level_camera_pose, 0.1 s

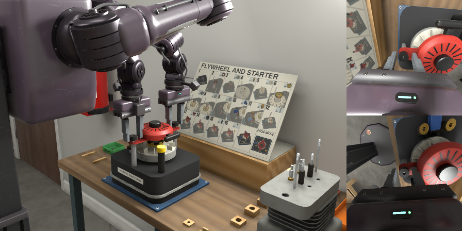R -126 397 1039, -1 100 0, 73 1 69, 40. L 5 395 1171, 0 100 0, -72 0 -69, 40. Base. Camera 598, 0 30 95, 100 0 0
R468599510499600500573501569040 L501599543500600500428500431040 B500500500

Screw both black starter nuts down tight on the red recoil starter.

R468599510500600499530501595040 L501599543500600500470500404040
